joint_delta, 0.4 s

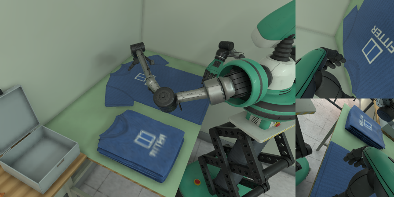R joints 54 18 -51 121 81 -95 -31, 291 61 148, -1 0 -100, -45 89 0, 83, tips 15 -2 125, 21 96 126, 4 96 126, -12 97 122, -27 97 106. L joints 50 54 -21 83 72 -65 -56, 630 398 156, 39 25 -89, -60 80 -4, 83, tips 15 2 124, 21 -96 125, 4 -96 125, -12 -97 122, -28 -97 106. Torso joints 233. Base. Camera -353 879 792, 66 -41 -63, -47 -88 8

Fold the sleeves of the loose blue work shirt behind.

R499501501501500500499501t500499500i500500500m500501500r500500500l500500501 L499500500502499501501499t500500500i500500501m500500500r500500500 B507516458
